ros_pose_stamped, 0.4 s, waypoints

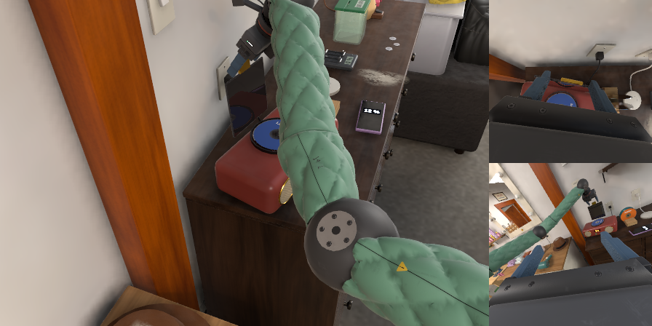R 575 -173 1205, 52 85 -7, 81 -52 -26, 110. L 1142 360 1076, 49 30 -82, 52 -85 0, 74. Camera 289 684 1594, 70 -25 -67, -38 -92 -4
right_pose: {position: {x: 0.5755, y: -0.1731, z: 1.2048}, orientation: {x: -0.680, y: -0.270, z: -0.544, w: 0.410}}
right_gripper: {position: 0.1100}
left_pose: {position: {x: 1.1424, y: 0.3595, z: 1.0756}, orientation: {x: -0.919, y: -0.258, z: -0.288, w: 0.081}}
left_gripper: {position: 0.0740}

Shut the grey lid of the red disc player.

right_pose: {position: {x: 0.5756, y: -0.1735, z: 1.2046}, orientation: {x: -0.680, y: -0.271, z: -0.545, w: 0.409}}
left_pose: {position: {x: 1.1423, y: 0.3597, z: 1.0761}, orientation: {x: -0.918, y: -0.257, z: -0.292, w: 0.083}}
left_gripper: {position: 0.0388}
